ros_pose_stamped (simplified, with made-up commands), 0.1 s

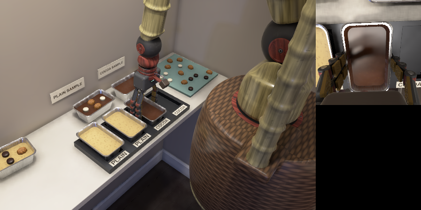R 452 -9 41, 0 0 -100, 0 -100 0, 85. Base. Camera -101 669 796, 45 -62 -64, -77 -63 7
pose: {position: {x: 0.4517, y: -0.0094, z: 0.0406}, orientation: {x: -1.000, y: -0.001, z: -0.002, w: 0.002}}
gripper: {position: 0.0850}
base: {forward: 0.0000, left: 0.0000, turn_left: 0.000}

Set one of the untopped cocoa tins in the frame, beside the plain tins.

pose: {position: {x: 0.4513, y: -0.0094, z: 0.0402}, orientation: {x: -1.000, y: 0.000, z: -0.002, w: 0.002}}
base: {forward: 0.0001, left: -0.0001, turn_left: 0.000}
